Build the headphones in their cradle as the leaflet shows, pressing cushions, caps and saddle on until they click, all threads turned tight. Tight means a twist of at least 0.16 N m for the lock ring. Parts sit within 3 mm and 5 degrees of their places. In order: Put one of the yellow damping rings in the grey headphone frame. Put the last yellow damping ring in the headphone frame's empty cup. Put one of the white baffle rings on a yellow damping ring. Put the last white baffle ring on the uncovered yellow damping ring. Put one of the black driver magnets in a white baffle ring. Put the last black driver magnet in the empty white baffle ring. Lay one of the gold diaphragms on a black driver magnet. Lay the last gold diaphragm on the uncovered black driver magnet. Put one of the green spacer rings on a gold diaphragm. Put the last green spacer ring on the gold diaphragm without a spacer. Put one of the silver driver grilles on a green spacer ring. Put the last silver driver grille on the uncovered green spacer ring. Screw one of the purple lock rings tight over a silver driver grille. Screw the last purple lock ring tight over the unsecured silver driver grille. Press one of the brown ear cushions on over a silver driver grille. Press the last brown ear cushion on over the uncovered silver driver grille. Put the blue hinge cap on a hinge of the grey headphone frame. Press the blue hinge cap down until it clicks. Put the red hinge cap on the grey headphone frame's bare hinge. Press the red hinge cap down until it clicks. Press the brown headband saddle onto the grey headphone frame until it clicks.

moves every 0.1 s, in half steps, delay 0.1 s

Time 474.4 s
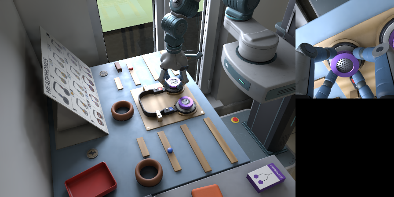C544 R520681463501600500416501446051t500465657i535500657m500535657r466500657e559563491

R500500498500610500500
R500500498500610502500
R498500498500612502500
R498500500500612500500e508508502
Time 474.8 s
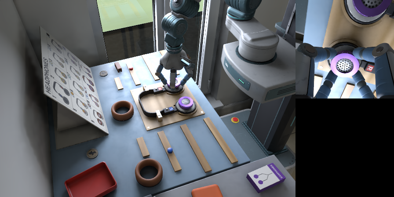C544 R520681463500600500403500524051t500465657i535500657m500535657r466500657e560563491

R498500500500612500500
R498500500500612500500
R498500500500610500500
R498500500500610502500e510504502
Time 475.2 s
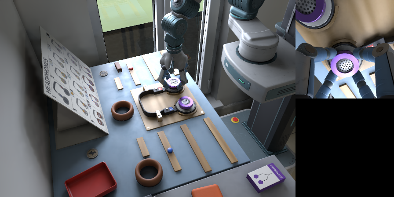C544 R520681463501600500451500587051t500465657i535500657m500535657r466500657e561565491

R498500500500612502500
R498500500500612500500
R498500500500612500500e508506500
R498500500500604500500
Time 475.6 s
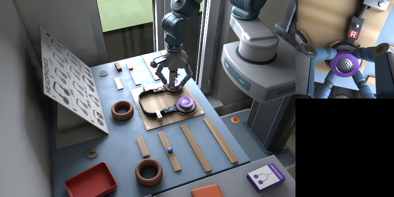C544 R520681463500600500530500596051t500465657i535500657m500535657r466500657e562565491

R498500500500566500500
R498500500500524500500
hold
hold
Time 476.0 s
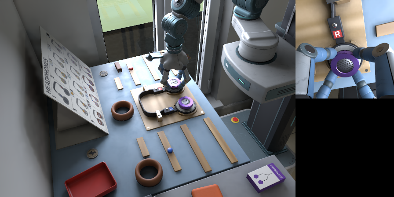C544 R520681463500600500564500577051t500465657i535500657m500535657r466500657e563566491

R498500500500502500500t500505498i491500497m500491497r509500497
R498498500500506500500t500501500i501500500m500501500r500500501
Rt500498500i502500500m500502500r498500500
R500500500500494500500t500496500i503500500m500503500r497500500
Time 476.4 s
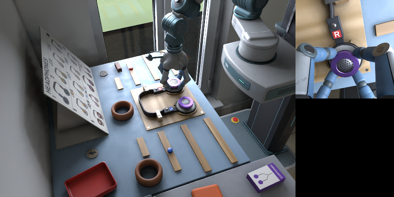C544 R520681463500600500566500575053t500465657i536500657m500537657r464500658e563566491

R500500500500458500500t500497500
R500500500500418500500
R500500500500398500500e498498500
R500500500500394500500m500501500r498500500
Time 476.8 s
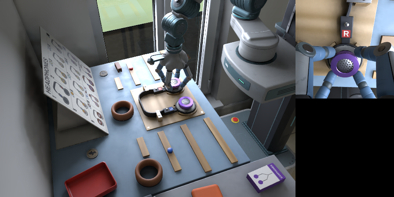C544 R520681463500600500532500595058t500462657i539500657m500539657r462500658e563566491

R500500500500394500500t500499500i501500500
R500500500500394500500m500501500
R500500500500394500500i501500500m500501500
R502500500500394500500t500499500e498498500
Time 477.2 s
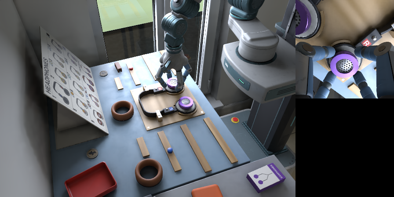C544 R520681463500600500457500590060t500461657i539500657m500540657r460500658e561565491

R500500502500396500500t500499501
R500500500500396500500
R498500500500394500500i501500500
R500500500500394498500
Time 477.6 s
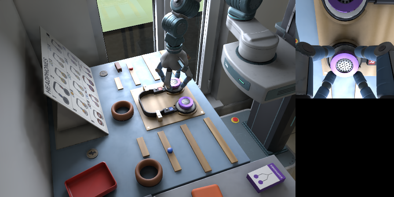C544 R520681463500600500406500535062t500460658i540500657m500540657r460500658e561564491

R500500500500394500500e496500498
R500500500500394500500
R502500500500394500500
R500500500502396500500
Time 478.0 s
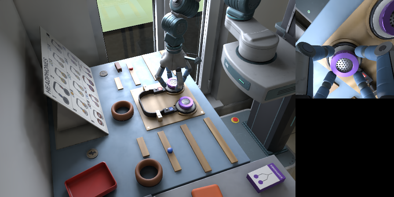C544 R520681463500600500409500459062t500460658i541500657m500540657r460500658e559563491

R498500500500396500500e500500500
R500500500500394500500
R502500500500394500500
R500500498500394500500
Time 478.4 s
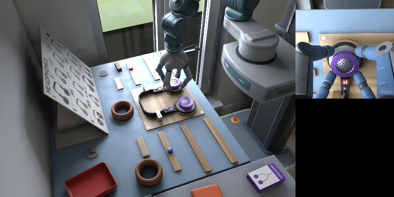C544 R520681463500600500463500407062t500460658i541500657m500540657r460500658e559563491

R500500500500394500500
R500500502500396500500
R500500500500396500500e502500500
R500500498500400500500t500506500i496500500m500496500r505500500
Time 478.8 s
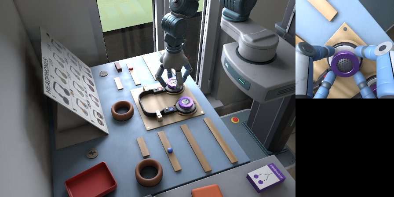C544 R520681463500600500538500407062t500460658i541500657m500540657r460500658e557561491

R500498500500430502500
R500500500500462502500t500506500i496500500m500496500r505500500
R500500500500486500500t500500499i496500501m500496501r504500500
R500500500502504500500t500503499i498500500m500497500r503500499
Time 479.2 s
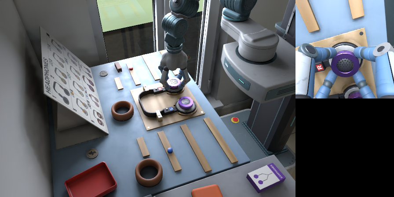C544 R520681463500600500574500433054t500465658i537500657m500537657r464500658e558561490

R500500500502546500500t500508497i491500497m500491497r511500496
R500500500500588500500t500513496i484500494m500484494r517500494
R500500500500608500500t500513495i482500493m500481492r519500492
R500500500500612500500m500482493r519500493e510506504
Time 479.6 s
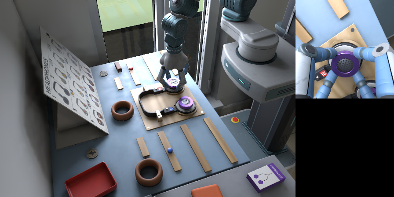C544 R520681463500600500540500409051t500466657i536500657m500536657r466500657e557561490

R500500498500614500500
R500500498500614500500t500512496
R500500498500612500500r518500493
R500498498500612502500
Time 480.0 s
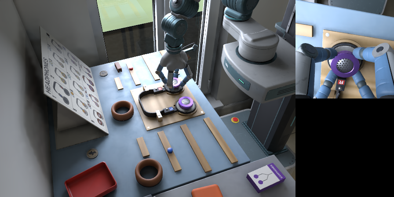C544 R520682463500600501460501408050t500466657i535500657m500535657r466500657e558562490

R500500498500612502500e506506500
R498500498500612500500
R498498498498614500500
R498500498498614500500
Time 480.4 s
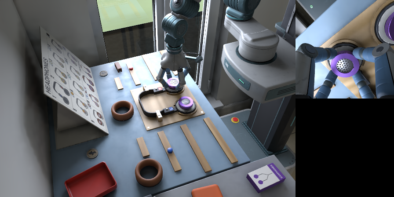C544 R520682463500600501406501466050t500466657i535500657m500535657r466500657e559563490

R498500500500612502500e510506502
R498500500500612500500
R498500500500614500500
R498500500500614500500
